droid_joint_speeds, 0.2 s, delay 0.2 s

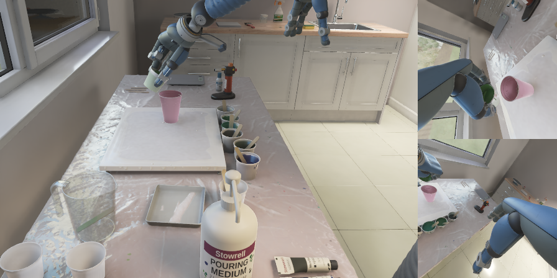R joints 121 -3 56 84 86 55 -90, 737 130 391, 0 0 -100, 100 0 0, 154, tips 26 -17 196, 37 167 199, 7 168 200, -22 168 194. L joints 99 5 -30 47 63 -10 -80, 972 618 223, 13 56 -82, -97 23 0, 59, tips 26 -29 198, 42 -114 200, 11 -115 199, -19 -69 90. Torso joints 372. Camera -201 1051 595, 78 -44 -45, -48 -88 3

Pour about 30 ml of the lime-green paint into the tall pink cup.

[0.00, 0.00, 0.00, 0.00, 0.00, 0.00, 0.00, 0.00, 0.000, 0.000, 0.000, 0.000, 0.000, 0.000, 0.000, 0.000, 0.000, 0.000, 0.000, 0.000, -0.17, -0.30, -0.28, 0.12, -0.02, 0.48, 0.15, 0.71, 0.000, 0.000, 0.000, 0.000, 0.000, 0.000, 0.000, 0.000, 0.000, 0.000, 0.000, 0.000, 0.000]
